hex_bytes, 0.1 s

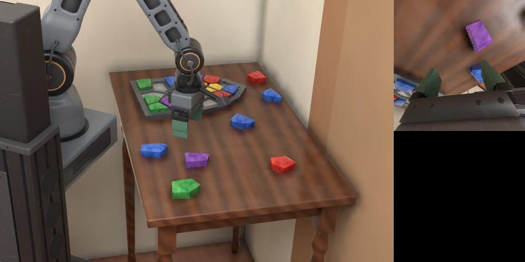R -1 822 1444, 1 100 0, -36 1 -93, 84. Base. Camera 1680, 1 50 86, 100 -3 0

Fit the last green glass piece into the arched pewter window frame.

89995B7F67FA7FB9191AA800800800
